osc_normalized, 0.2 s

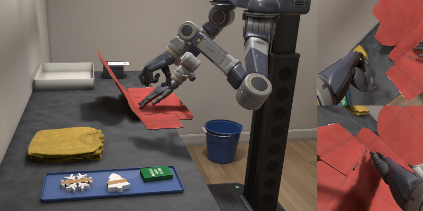R 384 -14 778, 4 1 -100, 99 11 4, 25, tips 56 104 74, 27 143 97, 5 143 112, -17 143 100, -39 118 91. L 460 216 949, 0 -1 -100, -99 16 0, 26, tips 16 -19 106, 16 -75 108, 6 -44 74, -10 -40 66, -21 -39 59. Base. Camera 690 1541 1355, -17 -93 -33, -98 17 3

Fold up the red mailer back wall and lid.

[-0.001, 0.002, -0.003, 0.002, -0.001, -0.005, 0.47, 0.000, 0.000, 0.000, 0.000, 0.000, 0.000, -0.003, 0.020, -0.019, 0.000, 0.000, 0.000, -0.002, 0.008, -0.008, 0.000, 0.000, 0.000, 0.000, 0.000, 0.000, 0.47, 0.000, 0.000, 0.000, 0.000, 0.000, 0.000, 0.000, 0.000, 0.000, 0.000, 0.000, 0.000, 0.000, 0.000, 0.000, 0.000, 0.000, 0.000]
